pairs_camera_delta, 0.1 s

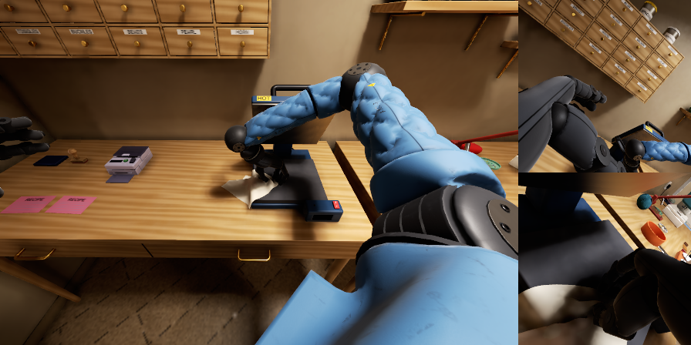R 36 23 648, 0 76 65, 93 -24 28, 19, tips 18 37 120, 26 71 123, 6 74 123, -15 75 121. L -322 -20 231, 90 -15 41, 38 73 -57, 96, tips 17 13 122, 29 -106 124, 6 -107 125, -18 -107 121. Camera 502, 0 -76 -65

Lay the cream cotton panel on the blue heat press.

R: position x=+10 y=-1 z=+2 grip=+1 thumb thumb_x=-1 thumb_y=-3 thumb_z=+2 index index_x=+0 index_y=+0 index_z=+1 middle middle_x=+0 middle_y=-2 middle_z=+1 ring ring_x=+0 ring_y=-5 ring_z=+0 | L: position x=+0 y=+0 z=+0
